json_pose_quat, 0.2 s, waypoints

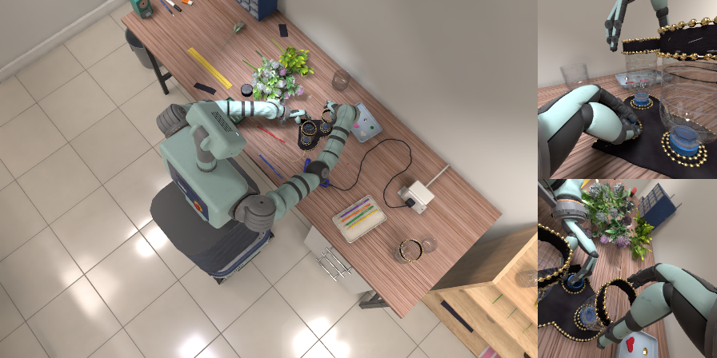R 650 -46 128, -1 0 -100, 39 92 -1, 81, tips 13 -9 104, 18 88 105, 3 88 105. L 581 14 25, 7 -71 -71, -98 9 -19, 3, tips 12 -31 104, 17 -48 106, 3 -46 105. Base. Camera -136 -498 1753, 22 24 -95, 75 -66 1
{"right": {"position": [0.650, -0.046, 0.128], "rotation": [0.004, -0.198, -0.980, 0.002], "gripper": 0.081, "thumb": [0.013, -0.009, 0.104], "index": [0.018, 0.088, 0.105], "middle": [0.003, 0.088, 0.105]}, "left": {"position": [0.581, 0.014, 0.025], "rotation": [0.216, 0.596, -0.705, 0.318], "gripper": 0.003, "thumb": [0.012, -0.031, 0.104], "index": [0.017, -0.048, 0.106], "middle": [0.003, -0.046, 0.105]}, "base": [0.000, 0.000, 0.000]}

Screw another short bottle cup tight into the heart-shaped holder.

{"right": {"position": [0.649, -0.044, 0.128], "rotation": [0.004, -0.158, -0.987, 0.000], "middle": [0.003, 0.089, 0.105]}, "left": {"position": [0.580, 0.015, 0.022], "rotation": [0.217, 0.597, -0.705, 0.315], "gripper": 0.004, "thumb": [0.013, -0.031, 0.104], "middle": [0.003, -0.047, 0.105]}}
